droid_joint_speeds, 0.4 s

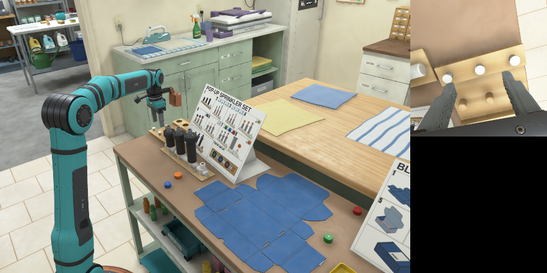R joints -11 11 91 0 78 37, 756 138 95, 0 0 -100, 43 90 -1, 63. Base. Camera -327 -784 793, 74 45 -49, 50 -87 -4

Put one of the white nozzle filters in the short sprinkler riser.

[0.00, 0.00, 0.04, 0.00, -0.05, -0.06, 0.43, 0.000, 0.000, 0.000]
